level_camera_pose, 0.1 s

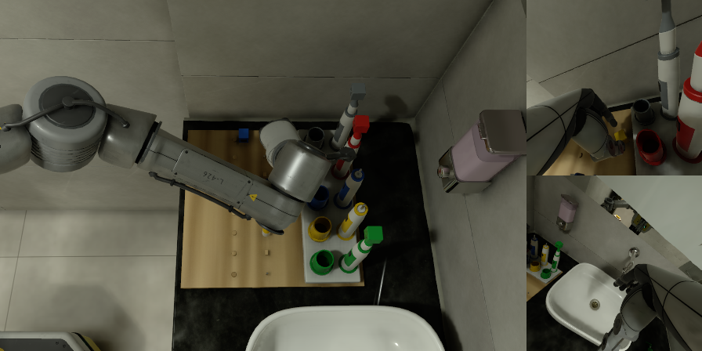R -3 538 -74, 0 100 0, 100 0 0, 104, tips 9 -10 133, 25 112 135, 7 113 135, -11 113 131. L 92 869 414, 15 99 6, 40 0 -92, 16, tips 15 -28 134, 16 -73 136, 7 -47 80, -11 -43 71. Camera 926, 4 92 39, 100 -5 0
R499635231500600500600500500104t500500500i500500500m500500500r500500500 L523717353515599506540500408016t500500500i500500500m500500500r500500500

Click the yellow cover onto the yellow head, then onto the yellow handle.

L523718354516599507541500409017t499501500
